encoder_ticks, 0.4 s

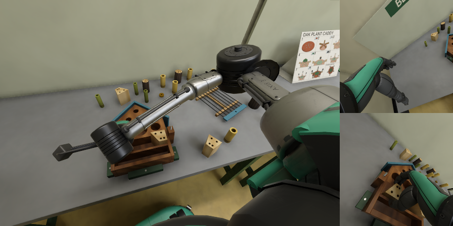R joints 89 29 -104 127 41 -96 113, 385 -24 77, 1 -2 -100, 98 -20 2, 49, tips 15 16 125, 24 80 125, 6 80 125, -10 43 56, -22 41 51. L joints 109 85 -63 117 95 -91 24, 410 331 397, 0 0 -100, -99 16 0, 96, tips 15 12 123, 21 -106 124, 4 -106 125, -13 -107 122, -28 -104 102. Torso joints 271. Base. Head -28 43. Camera 114 -39 503, 58 -34 -74, -46 -88 5
3062,2373,868,3490,2510,957,3328,49,15,16,125,24,80,125,6,80,125,-10,43,56,-22,41,51,3285,3010,1332,3377,3123,1010,2326,96,15,12,123,21,-106,124,4,-106,125,-13,-107,122,-28,-104,102,271,0,0,2048,1731,2537

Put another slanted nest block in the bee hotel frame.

3073,2378,885,3501,2529,945,3321,50,15,14,125,24,80,125,6,79,125,-10,40,64,-22,40,57,3285,3010,1332,3377,3124,1010,2326,96,15,12,123,21,-106,124,4,-106,125,-13,-107,122,-28,-104,102,271,0,0,2048,1732,2537
